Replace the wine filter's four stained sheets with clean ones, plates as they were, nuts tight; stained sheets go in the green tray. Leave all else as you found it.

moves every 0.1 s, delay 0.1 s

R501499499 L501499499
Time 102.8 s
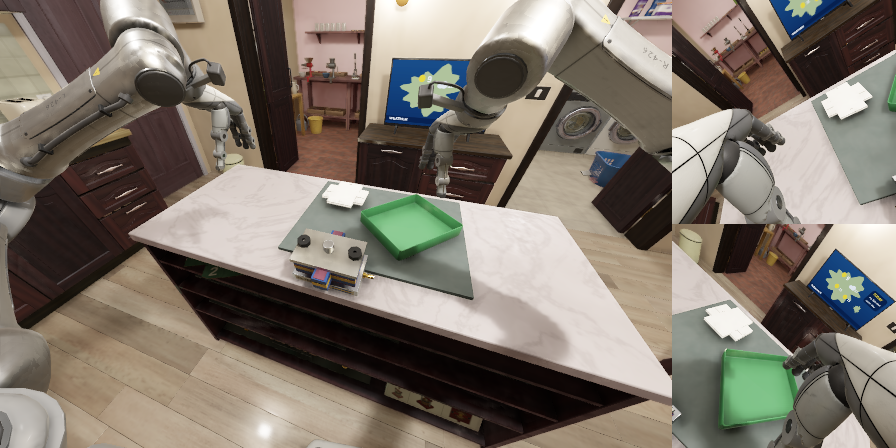C539 R550555357500600500514500599103t509490633i525612635m507613635r489613631e622535302 L444550376500600500486500401104t509510633i525388635m507387635r489387631e373544312 E508539

R500496498 L501496499
R500490498e499492501 L500489498e502492502
R500481499e499484501 L500481498e501483502
R501475498e500478501 L500475498e502478502
R501475498e500478501 L501474498e502478502
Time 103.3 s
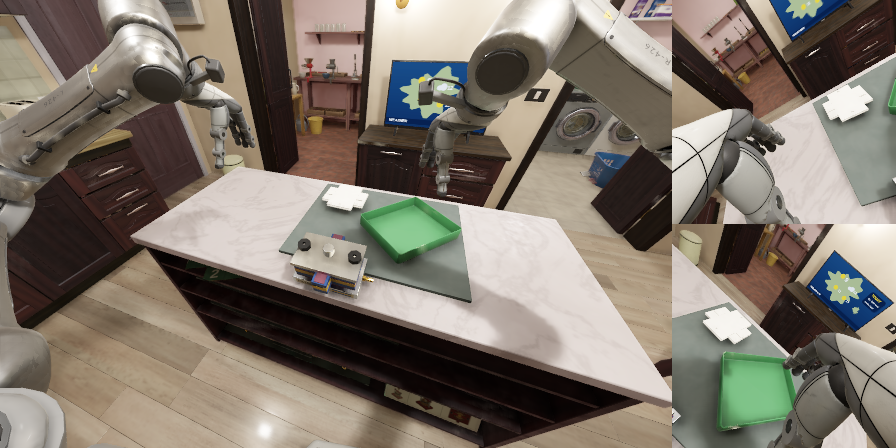C539 R550554357500600500514500599103t509490633i525612635m507613635r489613631e622536301 L444550376500600500486500401104t509510633i525388635m507387635r489387631e373545312 E508539

R501479499e500479500 L501478499e501479502
R501485499e500485501 L501485499e501484501
hold
hold
R500500499
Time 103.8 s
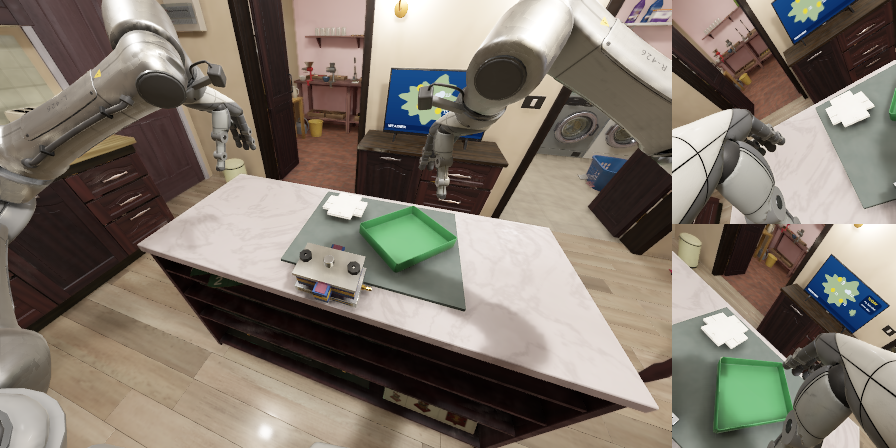C539 R550556357500600500514500599103t509490633i525612635m507613635r489613631e623535302 L444551376500600500486500401104t509510633i525388635m507387635r489387631e373545312 E508539

hold
hold
B498500499
B488503494
B474506486
B465509481
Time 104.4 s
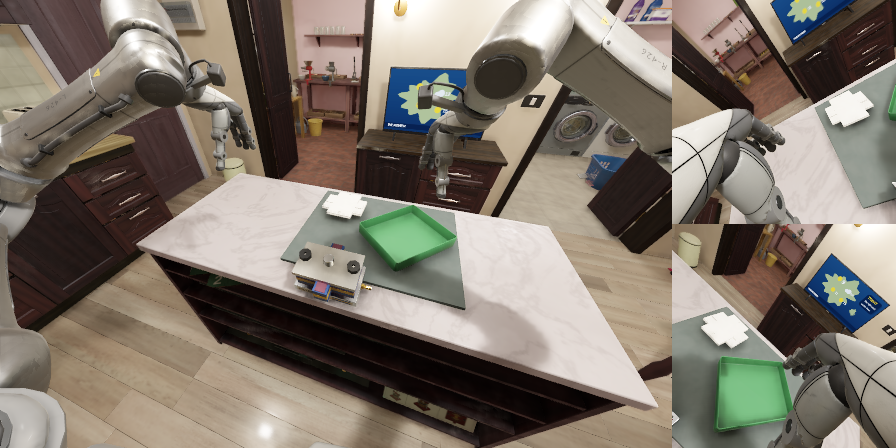C539 R550556357500600499514501599103t509490633i525612635m507613635r489613631e622535300 L444551376500600499486499401104t509510633i525388635m507387635r489387631e373544310 E508539

B466508482
B477505489
L501502505
hold
hold
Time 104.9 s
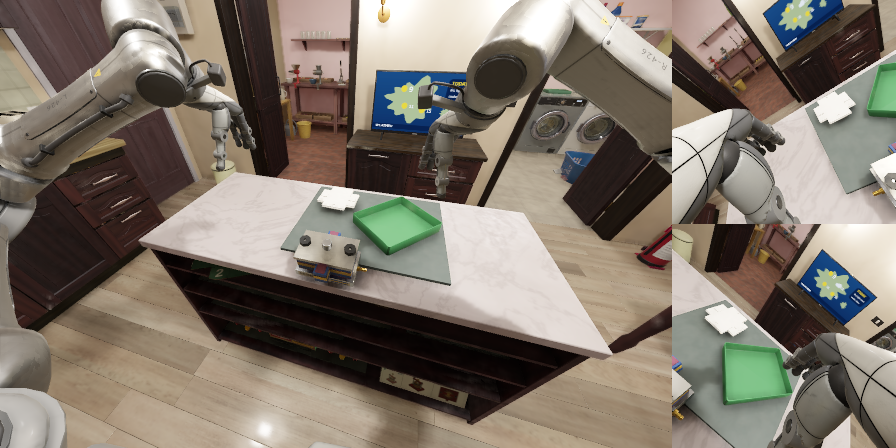C539 R551555358500600501514499599103t509490633i525612635m507613635r489613631e623536305 L444550377500600501486501401104t509510633i525388635m507387635r489387631e374545316 E508539

hold
hold
hold
hold
hold
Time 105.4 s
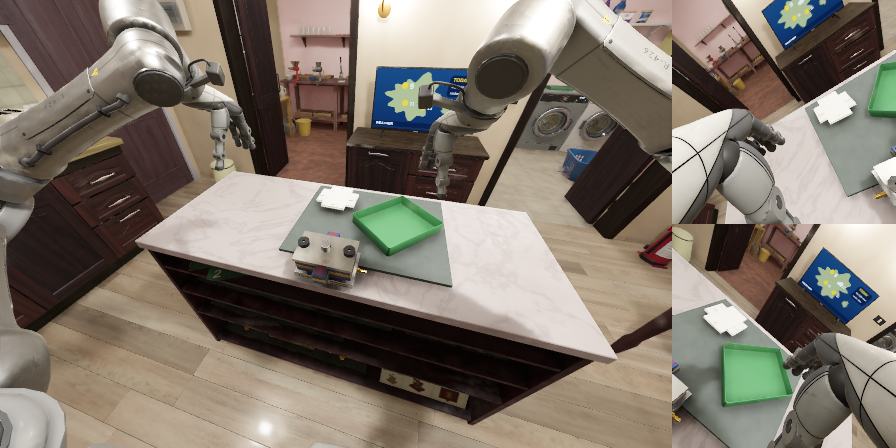C539 R550555357500600500514500599103t509490633i525612635m507613635r489613631e623535302 L444550376500600500486500401104t509510633i525388635m507387635r489387631e373544312 E508539

hold
hold
E498501
E481505
E452512
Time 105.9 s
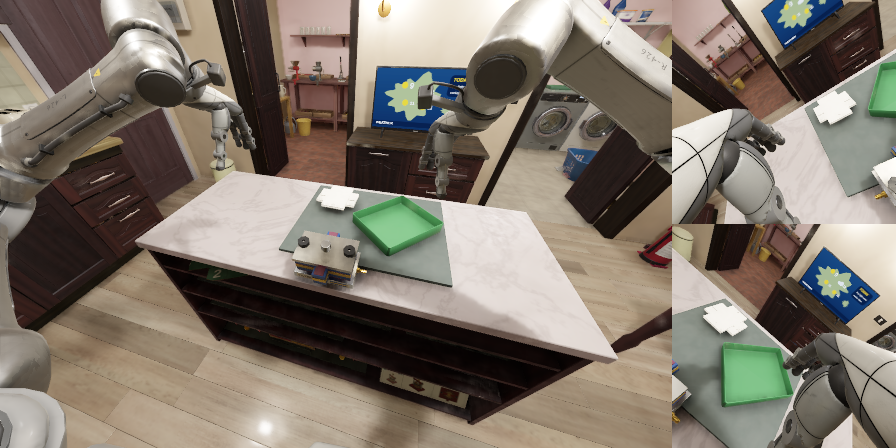C539 R550556357500600500514500599103t509490633i525612635m507613635r489613631e622535301 L444551376500600500486500401104t509510633i525388635m507387635r489387631e373544311 E508539

E423519
E407523
E414522
E440515
hold
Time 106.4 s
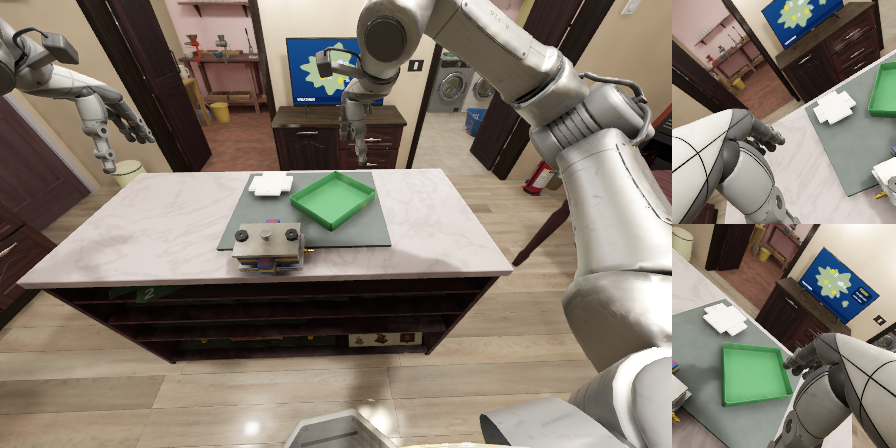C544 R503554368500600500479500598103t509490633i525612635m507613635r489613631e590533340 L397549348500600500521500402104t509510633i525388635m507387635r489387631e353543263 E488544

hold
hold
hold
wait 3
Lr500501500
Lr499519501
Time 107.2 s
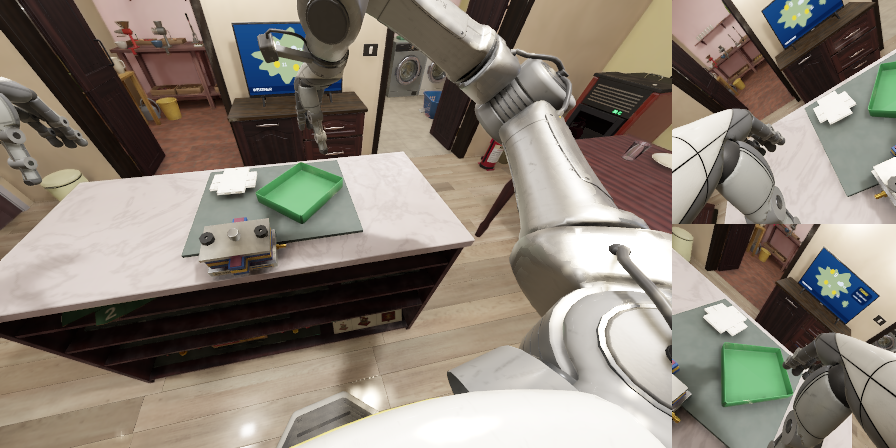C546 R488553367500600500468500595103t509490633i525612635m507613635r489613631e577533350 L385548336500600500532500405104t509510633i525388635m507387635r489387631e350542247 E481546

Lr499551488
Li501500500r500565456
Lr501544447
Lr502515461
hold
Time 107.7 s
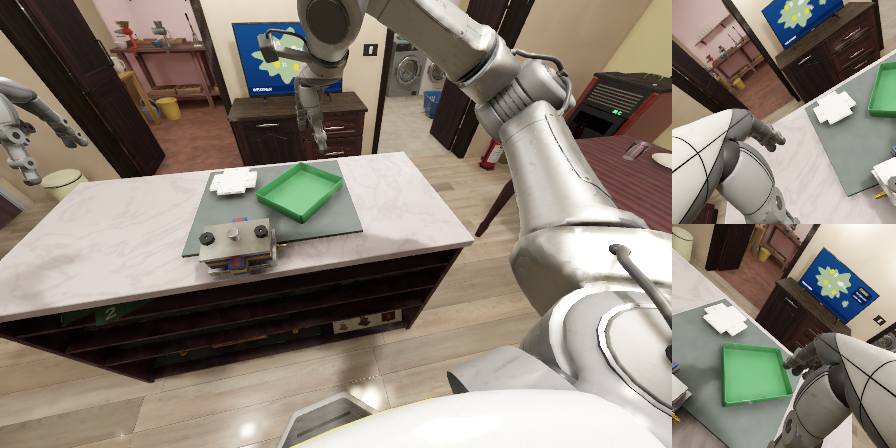C546 R488553367500600500468500595103t509490633i525612635m507613635r489613631e577533350 L385548336500600500532500405104t509510633i526388635m507387635r488457583e350542247 E481546

Lr501500493
Lr500499495
Rr500499500
Rr499481501
Rr499449488
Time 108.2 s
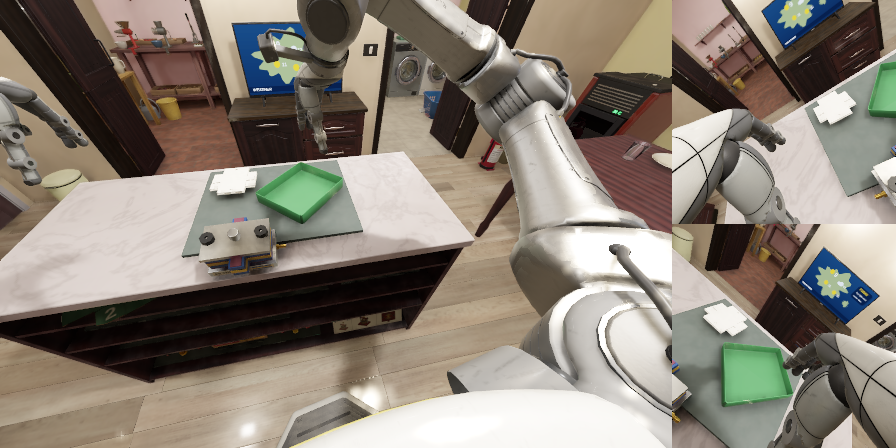C546 R488553367500600500468500595103t509490633i525612635m507613635r489611632e577533350 L385548336500600500532500405104t509510633i526388635m507387635r490456571e350542247 E481546

Ri501500500r500435456
Rr501456447
Rr502485461
hold
Rr501500493
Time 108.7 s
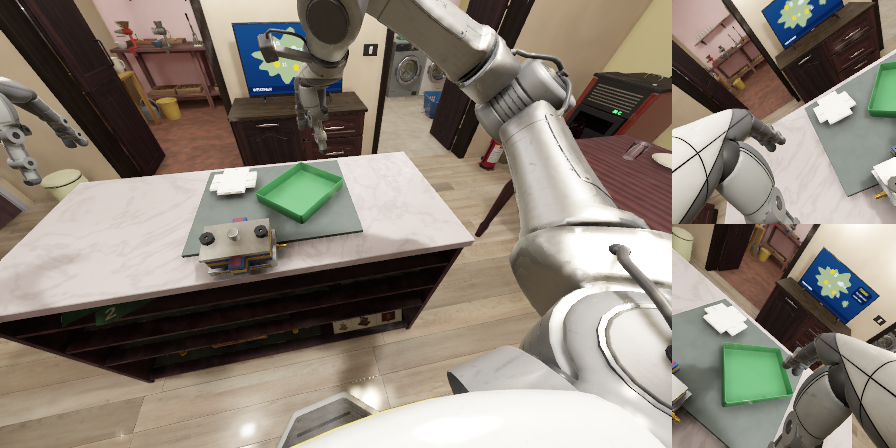C546 R488553367500600500468500595103t509490633i526612635m507613635r489542577e577533350 L385548336500600500532500405104t509510633i526388635m507387635r489456571e350542247 E481546

Rr500501495
R500500498499500501500
R498502495497500502500
R495504491495500505500e500506501
R492506486492501508500e502508501
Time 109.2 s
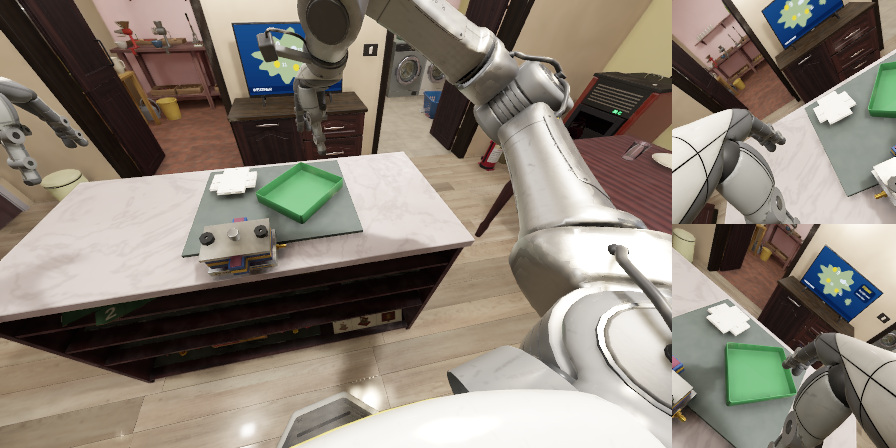C546 R487554366498600497468502595103t509490633i526612635m507613635r489543571e577534350 L385548336500600500532500405104t509510633i526388635m507387635r489456571e350542247 E481546

R489508480487502511500e503510501
R486509475483502514500e504511500
R484507471479503516500e506514500
R483504466474505518500e505517500
R482500461468508519500e505522501
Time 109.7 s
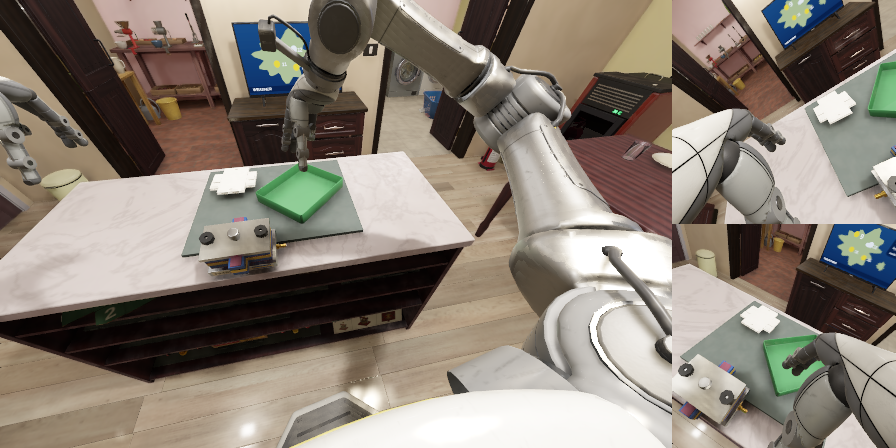C546 R478558353475592470470522593103t509490633i526612635m507613635r489543571e579538350 L385548336500600500532500405104t509510633i526388635m507387635r489456571e350542247 E481546

R482494459462510520500e505525500
R482485459457512520500e509525499
R485477463451515519500e509526498
R488467470445517517500e509526497
R491460480439518515500e509530496
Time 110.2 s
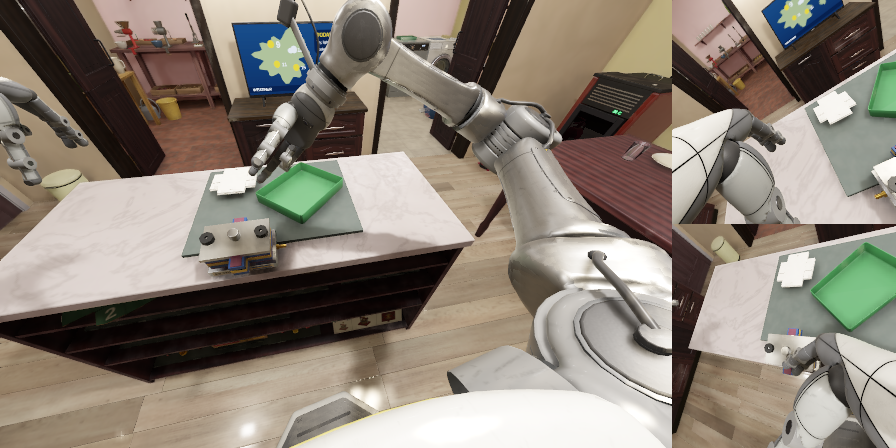C546 R467549331439537430472573562103t509490633i526612635m507613635r489543571e583549350 L385548336500600500532500405104t509510633i526388635m507387635r489456571e350542247 E481546

R495455493434519511500e512532494
R499455508428519507500e511533493
R503460521423516502500e511534492
R505470531418512498500e510536491
R501479537414509495500e505533492
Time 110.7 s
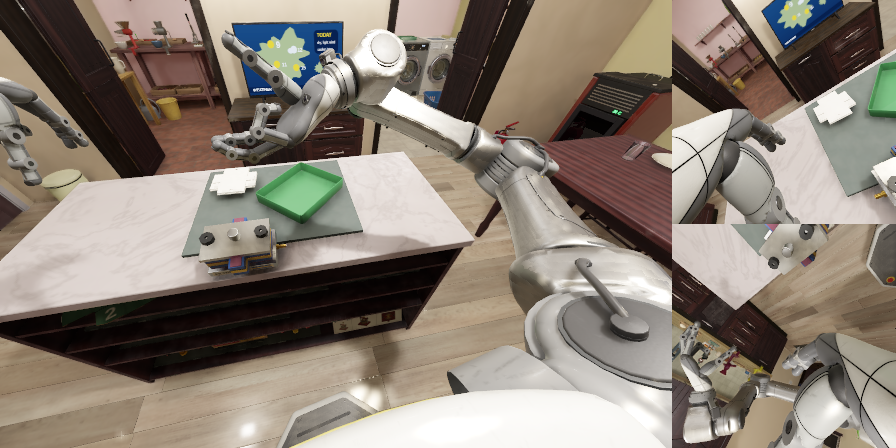C546 R465524335418453468468585459103t509490633i526612635m506613635r489543571e589563347 L385548336500600500532500405104t509510633i526388635m507387635r489456571e350542247 E481546

R491486540415507494500e496527496
R479491538425508494500
R471497534437510494500
R469504530445512494500
R471512526449513493500
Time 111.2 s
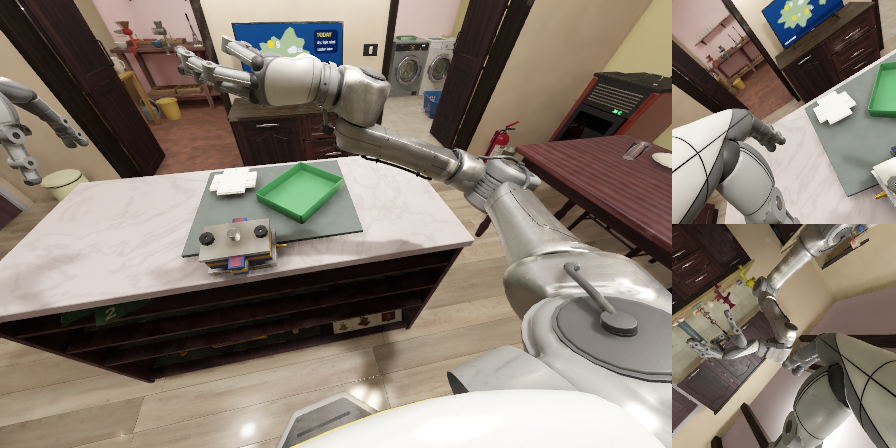C546 R455519358414473543459486410103t509490633i526612635m506613635r489543571e587572346 L385548336500600500532500405104t509510633i526388635m507387635r489456571e350542247 E481546

R473521521450513492500
R476530515452513491500
R479538509454513489500
R484542503456514488500
R488545497459515487500
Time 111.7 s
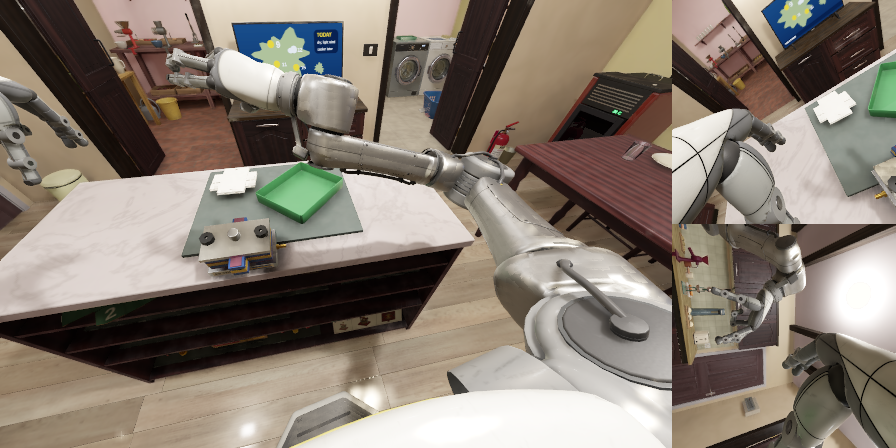C546 R443537368428535559436434461103t509490633i526612635m506613635r489543571e576571349 L385548336500600500532500405104t509510633i526388635m507387635r489456571e350542247 E481546

R493546493463515487500
R497546488467516486500
R502544486470516486500
R506541484474516486500
R509537483478515486500
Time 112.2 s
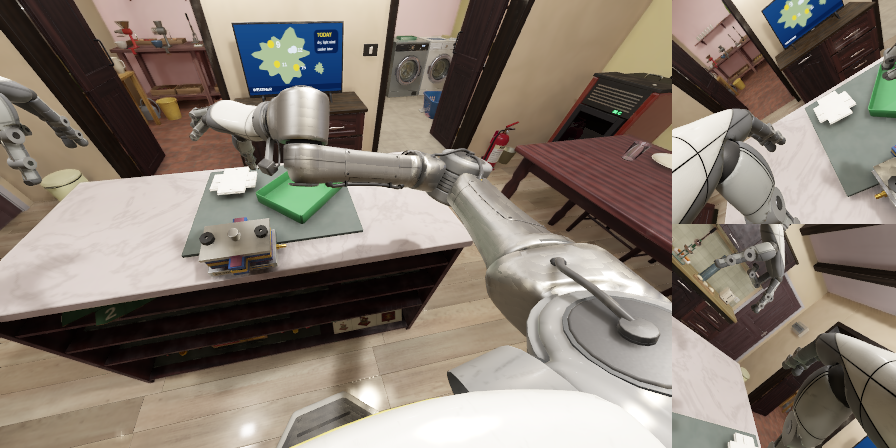C546 R441563363456581539419446522103t509490633i526612635m506613635r489543571e566570352 L385548336500600500532500405104t509510633i526388635m507387635r489456571e350542247 E481546

R512532483482514486500
R513527484486513487500
R514523486488512488500
R513519488491511489500
R512514489493509490500
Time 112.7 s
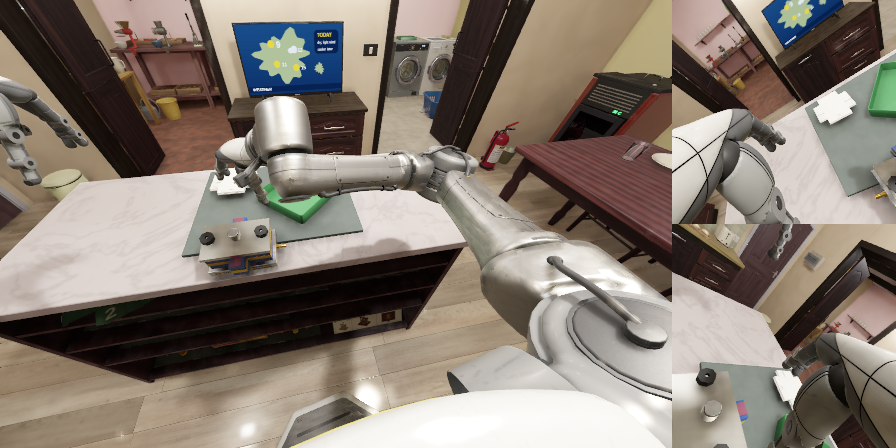C546 R448580355483597520419475554103t509490633i526612635m506613635r489543571e559568353 L385548336500600500532500405104t509510633i526388635m507387635r489456571e350542247 E481546

R511510491495507492500
R509507493497506494500
R506505495498504496500
R504502497
hold
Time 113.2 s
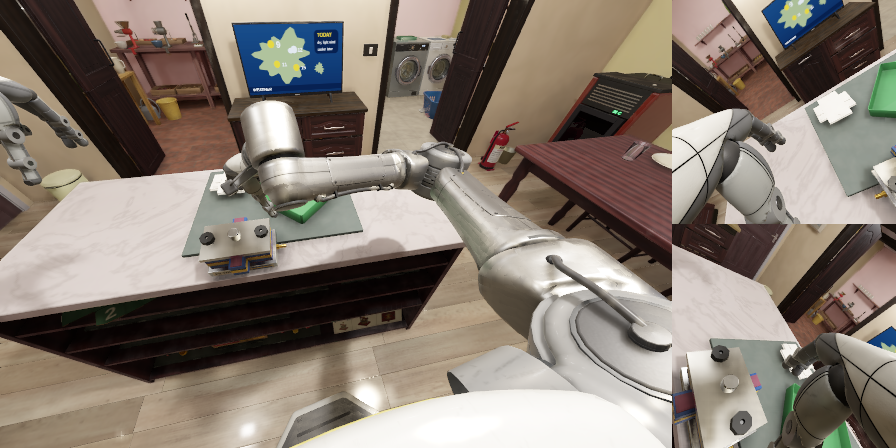C546 R453585351496599514424488564103t509490633i526612635m506613635r489543571e555567353 L385548336500600500532500405104t509510633i526388635m507387635r489456571e350542247 E481546

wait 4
R502498499
hold
hold
R502499499
hold
Rt500503501i500498501m500499500 Lt500497501i500502501m500501500
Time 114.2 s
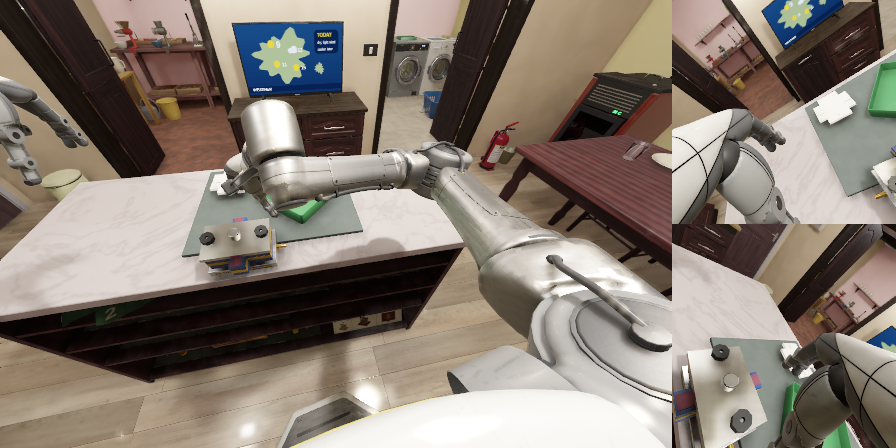C546 R453584351496599514424488564103t509490633i526612635m506613635r489543571e555566353 L385548336500600500532500405104t509510633i526388635m507387635r489456571e350542247 E481546

R502502499497503500500t501507501i500495501m500495500 L503501499500504500500t501493501i500506501m500505500
R502504498494506499500t501509500i500491500m500492500 L506504500500510500500t501491500i500509500m500508500
R502508497491509498500t502510500i500492499m500490500 L508507500500515500500t502490500i500508499m500510500
R502511497491512498500t502509500m500490500 L509508500500517500500t502491500m500510500
R502515496497513501500t502510500i500495499m500489500 L509509500500519500500t502490500i500505499m500511500
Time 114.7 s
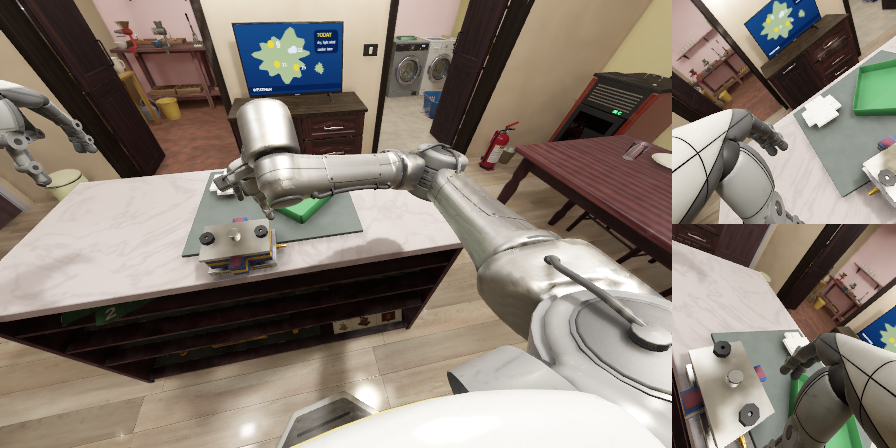C546 R454587350499600505430496572083t511502634i526601636m506603635r489543571e553567353 L387551337500600500517500401084t511498634i526399636m506398635r489456571e350544246 E481546

R503517495505513503500t502510500i500493500m500489500 L510509501500520500500t502490500i500507500m500511500
R503516494509511504500t502511500i500490500m500489500 L510508501501520500500t502490500i500510500m500511500
R503513495508509503500t502510500i500489500m500490500 L510509500501519500500t502490500i500510500m500510500
R502508497505505501500t500503500i500489500m500495500 L509509500500519500500t501497500i500511500m500505500
Rt500502500i500495500m500495500 L509509501500519499500t500498500i500505500m500505500
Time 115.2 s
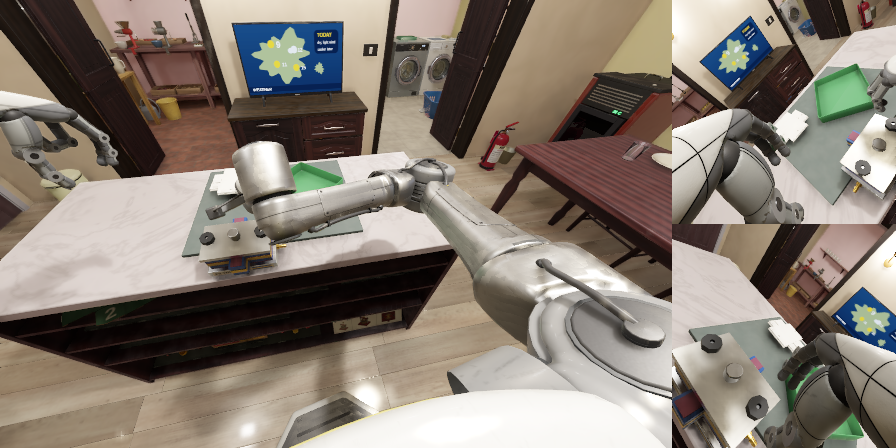C546 R454595348496599513446487583052t513517634i526587635m506585635r489543571e550574351 L391556337499600500481500402054t513483634i526412635m506415635r489456571e349549245 E481546

Rt500498500i500501500m500499500 L510509501500519499500t500498500i500504500
Rt500509499i500497500m500495499r500500499 L510510501500520500500t500492499i500503500m500505499r500500499
Rt500500501i500499500m500499500r499500500 L510509500500520500500t500501500i500501500m500501500r499500500
Rt500501500r500500501 L510509500500519500500t500499500i500501500m500501500r500500501
Ri500499500r500500501 L510509500500519500500t500501500m500499500r500500501
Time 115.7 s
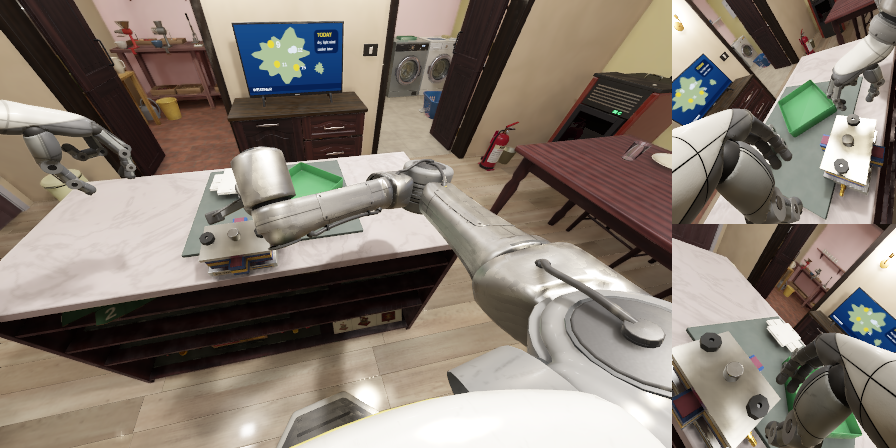C546 R454596348496599514447486584046t514520634i526583635m506581635r489543571e549575351 L395561338500600500447500415045t514480634i526418635m506419635r489456571e350554247 E481546

L509509501500519500500
L509510501500519500500
L509510501500519500500
L510510500500520500500
L510509500500520500500
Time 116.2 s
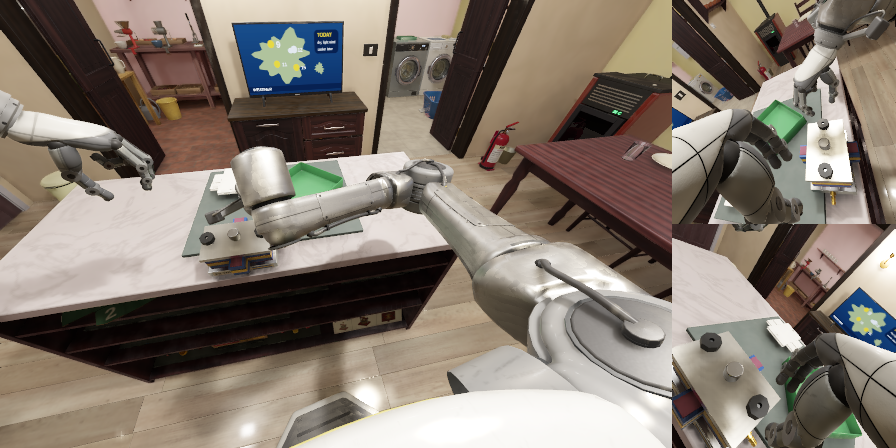C546 R454596348496599514447486583046t514520634i526582635m506582635r489543572e549575351 L400567339500600500421500439045t514480634i526419635m506419635r489456572e352558253 E481546

L510509501500519501500
L510510501500519501500
L510510500500519501500
L510510500501519502500
L510509500501519502500
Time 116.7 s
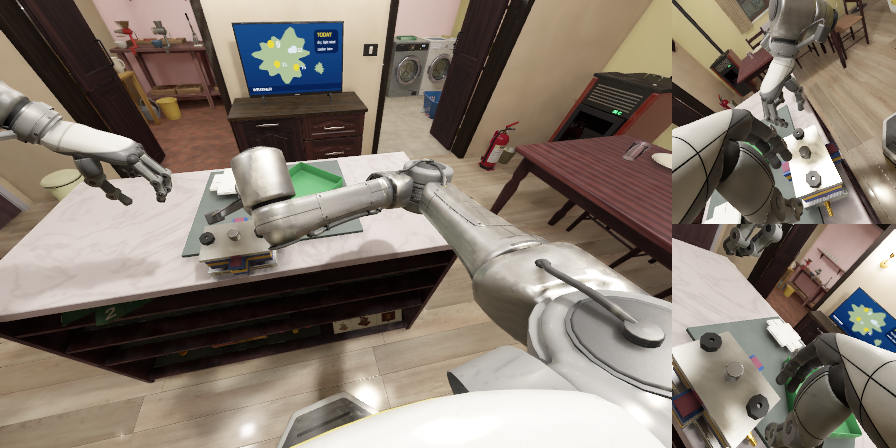C546 R454596348496599514447487583046t514520634i526582635m506582635r489543572e549575351 L404573340499600501405500470045t514480634i526419635m506419635r489456572e356562261 E481546

L510510500501519502500
L510510501501520502500
L510510501501520502500
L510510500501519502500e507496513
L510510500501519502500e505489511
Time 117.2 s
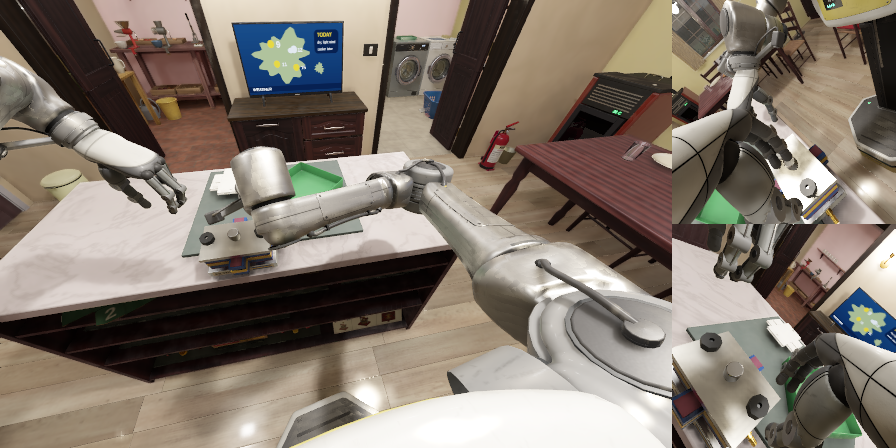C546 R454596348496599514447487583046t514520634i526582635m506582635r489543572e549575351 L408579340497600504400496506045t514480634i526419635m506419635r489456572e361565269 E481546

L509509500501519502500e505487511
L510510500501519502500e507490513
L510510500502519502500e507488513
L510511500502520502500e507484513
L509510500501519502500e507485512
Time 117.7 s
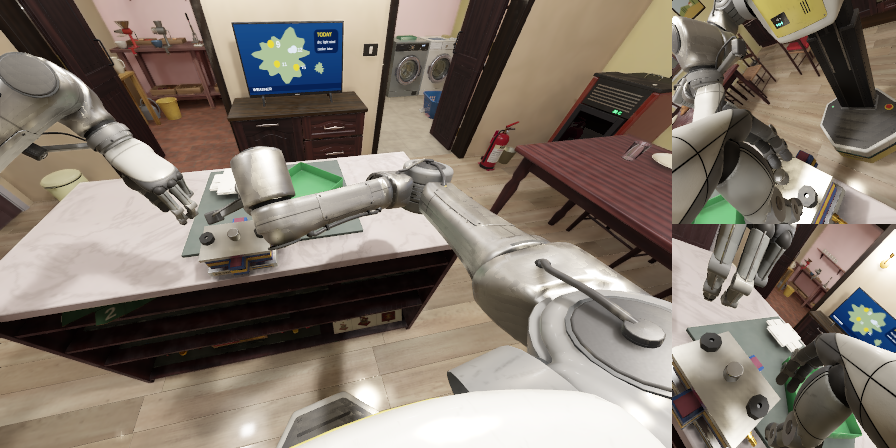C546 R454596348496599514447487583046t514520634i526582635m506582635r489543572e549575351 L413585341495600508409492540045t514480634i526419635m506419635r489456572e363559274 E481546

L509510500501519502500e509487514
L509510500501519502500e509490513
L509511500501519502500e509488513
L510511500502519502500e509485513
L510510500502519502500e510485513
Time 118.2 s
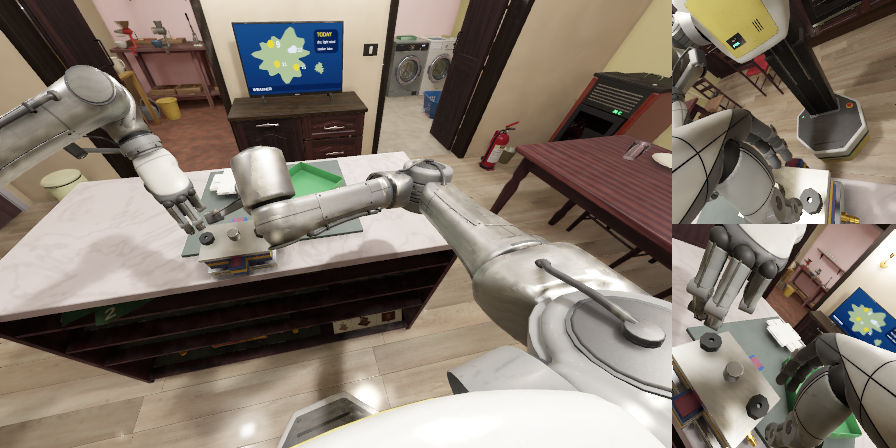C546 R454595348496599514447487584046t514520634i526582635m506582635r489543572e549574351 L417591342495599511429489569045t514480634i526419635m506419635r489456572e366551279 E481546

L508508500501517502500e510489512
L506507500501513501500e508493509
L504504500501507501500e505497505
Le503500503
L501498499500501500500
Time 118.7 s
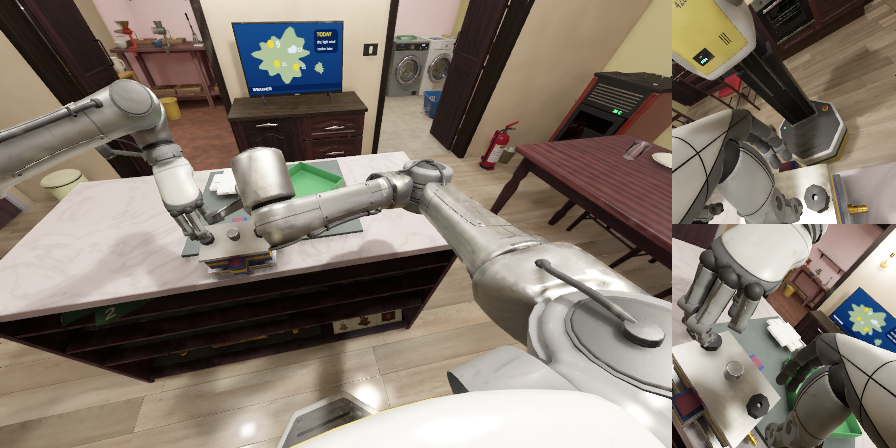C546 R454596348496599514447487583046t514520634i526582635m506582635r489543572e549575351 L420595342496599514447486583045t514480634i526419635m506419635r489456572e369546283 E481546

hold
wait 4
L502498498
hold
hold
hold
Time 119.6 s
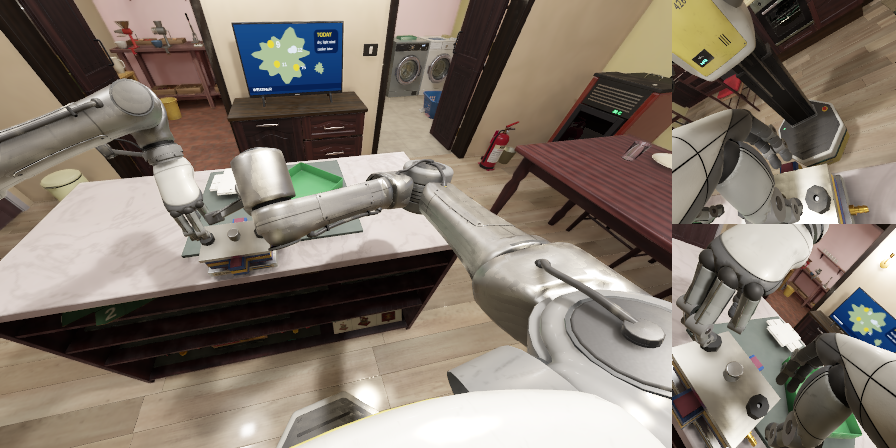C546 R454596348496599514447487583046t514520634i526582635m506582635r489543572e549575351 L420595342496599514447486584045t514480634i526419635m506419635r489456572e370546284 E481546

R499509501t500501500m500499500 L499507501
R496520504t500506500i500497500m500497500r500500499 L498515502500499500500t500495500i500503500m500502500r500500499
R495526506501500500500t500501500i500499500m500499500 L497519503t500500501i500501500m500501500
R495526507t500504500i500498500m500498500 L497519504t500496500i500502500m500502500
R496525506t500498500i500501500m500501500 L497520504501500499500t500502500i500499500m500500501
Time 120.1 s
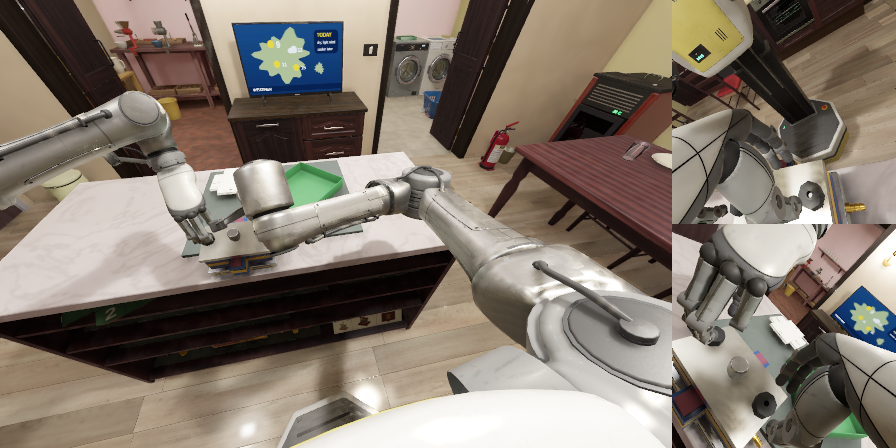C546 R453603350497599514447486583040t514523634i526580635m506580635r489543571e549579350 L419600343496599514446486583041t514477634i526420635m506420635r489456571e370549284 E481546

R496523505500500500500t500501500i500499500m500499500r500500501 L498520504t500501500r500500501
R497514502t501503500i500495500m501495500 L497519503i500499500
Rt501507500i500492500m501491500 L497517503
R501499499t501509500i500490500m500493500 L499509501
Rt501503500i500495500m500498500e501496502 L501502500
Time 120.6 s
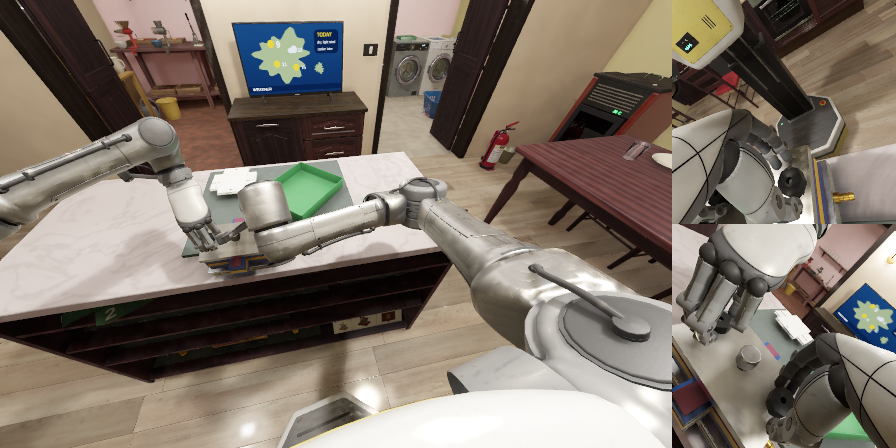C546 R451612352497599514447486583032t515526634i526575635m507575635r489543572e550584348 L417611345497599515446486583043t514479634i526420635m506420636r489456572e370556284 E481546

Rt500506498i499497499m500496498r500500499 Le502499502
Rt502523492i498489496m499487495r500500497 Lt500498500i500501500m500503499
Rt504537484i497480493m499480491 Lt501495500i500505500m500506499
Rt505541481i497478492m499478490r500500497 Lt501492500i500508500m500509500
Rt505541481i497477492m499478490r500500497 L501499499i500510500m500504500
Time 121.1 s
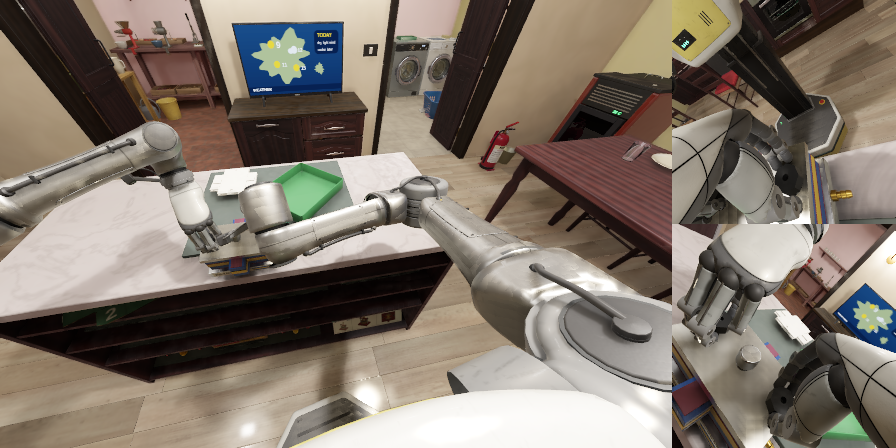C546 R451613352497599514447486583025t515531633i526573635m507572635r489543569e550583348 L417612346497599515446486583039t514477634i526421635m506423635r489456572e370556284 E481546

Rt505541482r500500497 L501499499500499500500t500499500i500505500m500504500
Rt504539482m499479491r500500497 Lt500499500i500500499m500501500
Rt504537484i497479493m500481492r500501497 Lt502482495i499507498m500509497r500500498
Rt503534486i497481494m500482493r500501497 Lt504465487i498516495m500516493r500500497
Rt503532487i497483494m500483493r500501497 Lt504464486i498517495m500516493r500500497
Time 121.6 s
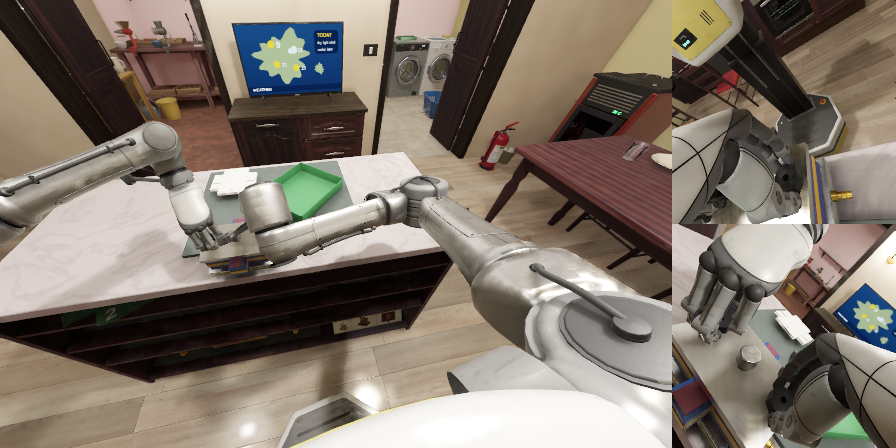C546 R451613352497599514447486583024t515531633i527572635m506572635r489544564e550583348 L417612346497599515445486583028t515472634i526428635m506429635r489456571e370556284 E481546

Rt502530489i497484495m499484494 Lt503467487r500500497
Rt502528490m500485494r500501498 Lt504464485i497518494m499517492r500500497
Rt502527490i497485495 Lt504463484r500500497
Rt502527491m500486495r500502499 Lt504464485r500500497
R501499499500499500500t502527491i497485496 Lt503467487i497517495m500515494r500499497
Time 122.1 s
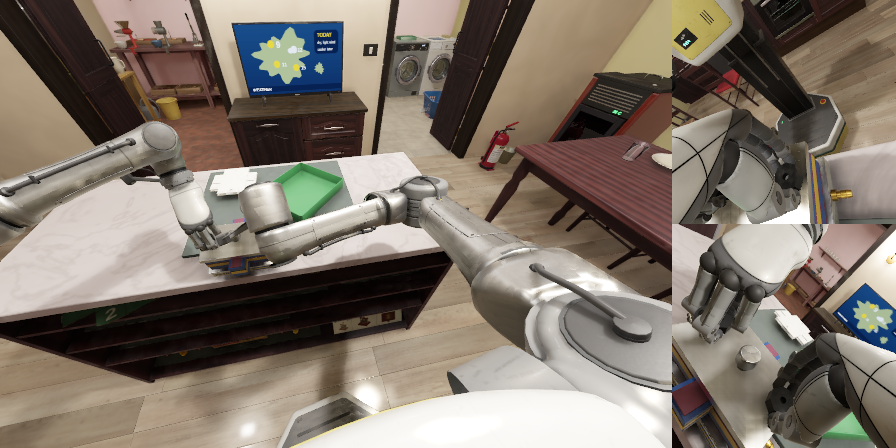C546 R451613352497599514447486583025t515530634i527572635m507572635r489545561e550583348 L417612346497599515445486582025t515470634i527429635m506430635r489456566e370556284 E481546

R501499499501497499500t502528489i497484495m499485494 L501499498500498500500t503469488i497516495r500499497
R501499499501492499500t502529489 L501499498500492499500t503470489i497515495m500514494r500499497
R501499499501477497500t502529490 L501499498501474496500t503472490i497514496m499513495r500499498
R501499499501462494500t502530489 L501499498502457494500t502473490i497513496m499512495e478504472
R501499499501455493500t502530489m500485494 L501499498502448492500t502473490r500498499
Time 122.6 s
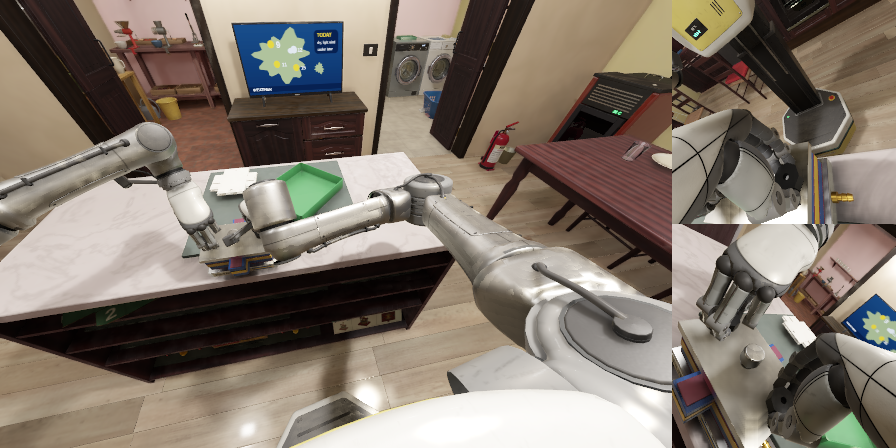C546 R450613352497599515434487574025t515530634i526572635m506572635r489547560e554581349 L417612346497599515432487572026t515471634i526429635m507430635r489455561e368557281 E481546

R501499499501454494500t502530489 L501499498502446491500t502473491e474501460
R501499499501453494500t502530489 L500499498502446491500t503471490
R502499499500454494500t502530489 L500499498502446491500t503470489i498514496m500512495
R501499499500455494500t502530489 L500499498502448492500t503470489
R501499499501457494500t501530489i497483495 L500499498502450492500t503470489
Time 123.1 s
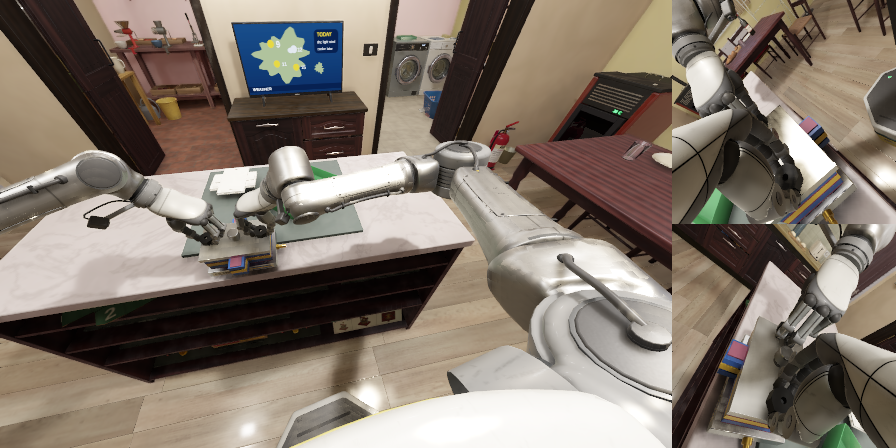C546 R451612352498599515400498501025t515530634i526572635m506572635r489547560e565563353 L417612346496599514401498486026t515471634i525429635m506430635r489453560e355556260 E481546

R502499499501458494500t501530489 L501500497503451492500t503470489e491515472
R501499499501458494500t501530489 L502500497503451492500t503470489
R501499499501457493500t501530489 L502499497502450492500t502470490
R501499499501455493500t501530489 L503499498502448492500t502471489i498515495m499514494
R501499499501454493500t501530489 L503499498503446493500t502471490
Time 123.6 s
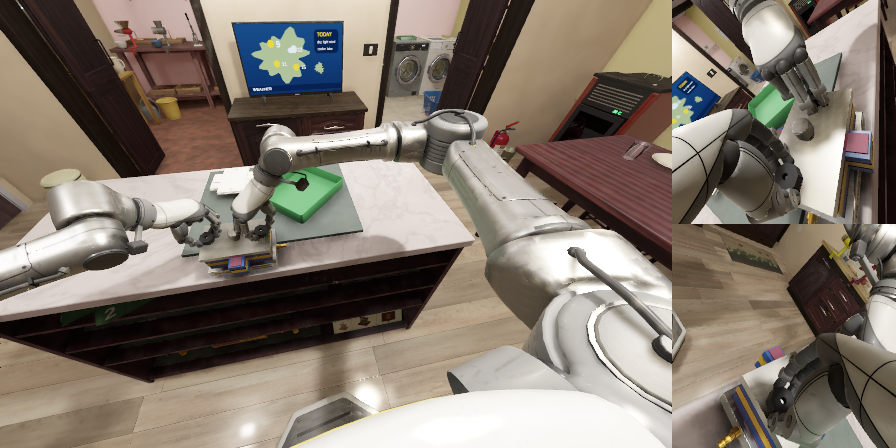C546 R451612352497599515428508431025t515530634i525572635m506572635r489547560e555551354 L417611346497599514450510414026t515470634i525428635m507429635r489453560e351564247 E481546

R501499498501453493500t501529489i498484495 L503499498503445493500t502471489
R501499498501453492500t501529489 L503499499502445492500t502470489i498516495
R501499498502454492500t500529489e450497490 L503499499502446492500t502469488
R502499498502466494500t500529489 L503499499501460495500t502468488i498517495m501514494
R502499498501483497500t500529490m500487495 L503499499500480499500t502468488
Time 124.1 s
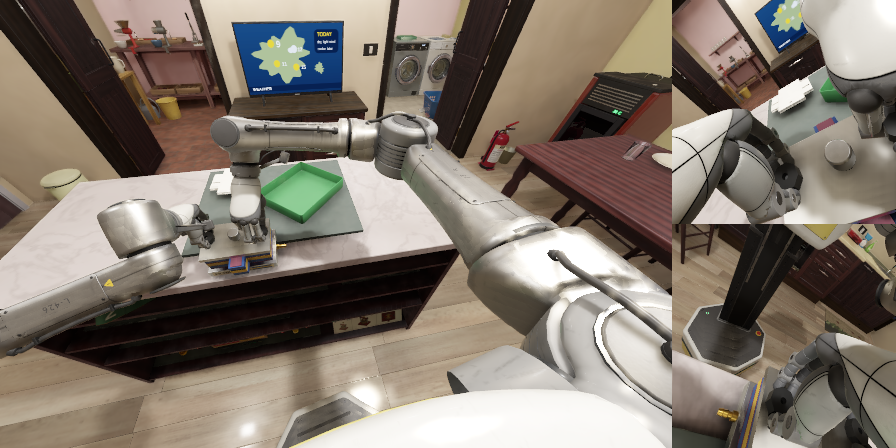C546 R451612352496599514504514401025t515530634i526571635m506571635r489547560e532553352 L417612346499599515544514411026t515470634i526428635m506430634r489453560e362586260 E481546

Rt500528490i497485495 Lt502468488
Rt500528490 Lt502469488
R501499498501500499500t500527491i498487496m500488495 Lt502470489i497516495m499514495
Rt500513497i499494498m500494498 L503499499500499500500t501485496i499508498m499507498
R502499498501499499500t500501500i501500500m500500501 Lt500501500i501500500m500501500
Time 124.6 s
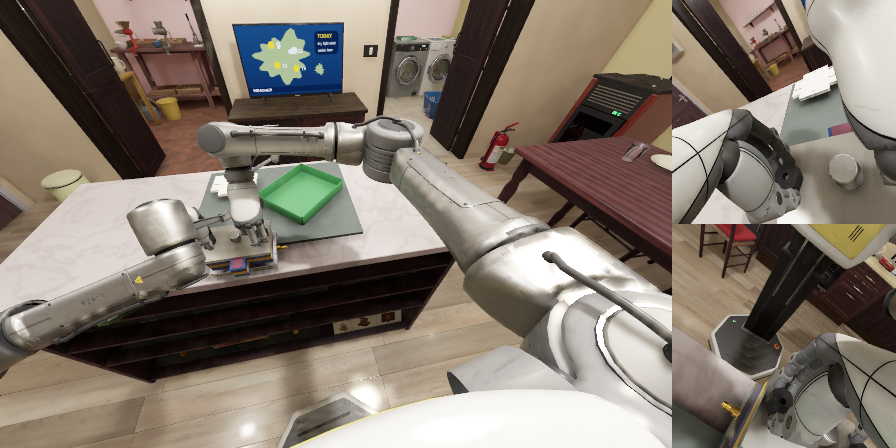C546 R451614352497599514519515403025t515529634i526571635m506571635r489547560e528553351 L417614346497599515559514421026t515470634i526428635m507429635r489453560e366590264 E481546

R502499499500500500500t500499500i500501500m500501500 Li500499500m501500500
R502499499500502500500 L503499499500502500500m501500500
R502499499500505501500t500500499i499501500m500501499 L503499500500505501500t500500499i499500500m500500499
R502499499500506501500i500502500m500502500 L502499499500507501500t500501500i500499500m500499499
R502499500500518503500t499496500i500505500m500505500r500499501 L502499499499518503500t499505500i500495500m500495500r500501501
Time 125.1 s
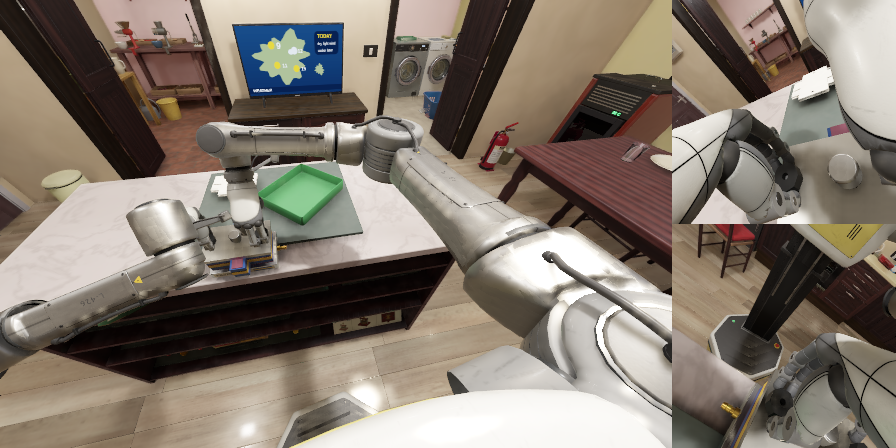C546 R451614352497599514517515403030t515526634i526573635m506573635r489547560e528554351 L417614346497599515558514419030t515472634i526426635m507427635r489453560e366589264 E481546

R502499500499536505500t499493500i500507500m500507500r500498505 L502499499499536505500t499507500i500491500m500492500r500502505
R502499499499548507500t499495500r500497507e545505508 L502498500499548507500t499505500i499494500m500492500r500503507e471468464
R502499499499552508500m501503500r500498507 L501498499499552507500i499499500m500497500r500502507
R502499500499552509500r500499505 L500498499499552507500r500501505
R502500500498552509500t500501500r500500504 L500498499499552506500r500500504
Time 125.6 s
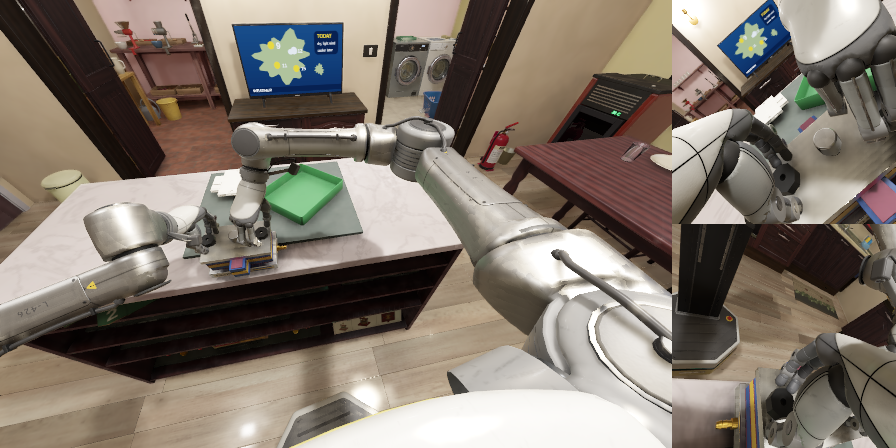C546 R451613352498599516455513412043t514520634i526580635m506580635r489544567e545555354 L417614346496599514497514401045t514479634i526418635m507418635r489456567e355577251 E481546

R502500500498550509500 L500497500499550506500r500500502
R502500499499548509500 L500498500499548506500e497448510
R501499498499547509500 L499498500499547506500
R501499498499547509500 L499497500498547506500
R501499498499548508500 L501497500498548506500
